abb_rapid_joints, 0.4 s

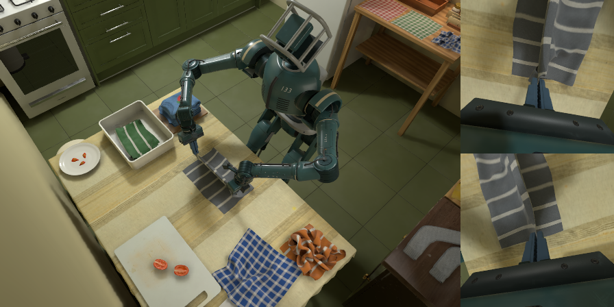R joints 73 38 -78 93 87 -74 -38, 504 -103 868, 6 35 -93, 100 -1 6, 3. L joints 103 45 -117 100 100 -60 -38, 484 181 865, 7 -19 -98, -100 -2 -7, 3. Torso joints 347. Base. Camera 958 734 2180, -36 -45 -82, -79 62 1
T_ROB_R: MoveAbsJ [73.5,38.0,-77.6,93.2,86.6,-74.2,-37.9], vmax, fine, tool0;
T_ROB_R: g_MoveTo 2.5;
T_ROB_L: MoveAbsJ [102.6,44.6,-116.6,100.0,100.2,-60.0,-38.4], vmax, fine, tool0;
T_ROB_L: g_MoveTo 2.6;
Set_torso [346.6];
Set_base [0.0,0.0,0.0];

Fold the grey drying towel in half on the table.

T_ROB_R: MoveAbsJ [69.7,32.7,-79.0,81.7,84.0,-69.4,-44.6], vmax, fine, tool0;
T_ROB_R: g_MoveTo 3.2;
T_ROB_L: MoveAbsJ [95.8,40.5,-117.7,90.6,99.6,-55.1,-43.4], vmax, fine, tool0;
T_ROB_L: g_MoveTo 2.9;
Set_base [0.1,-0.1,0.0];
